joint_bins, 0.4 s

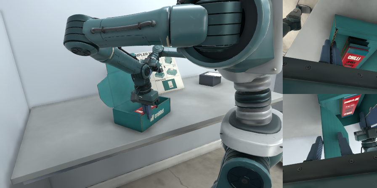R joints 44 45 -43 83 107 -73 -66, 510 -170 162, 4 80 -60, -100 8 3, 36. L joints 91 18 -121 107 82 -52 -4, 361 18 57, -2 -15 -99, 100 -8 -1, 3. Torso joints 493. Base. Camera -53 646 421, 54 -77 -33, -83 -56 -7

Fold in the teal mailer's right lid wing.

132 124 127 121 127 126 127 15 128 128 128 128 128 128 128 0 128 128 128 128
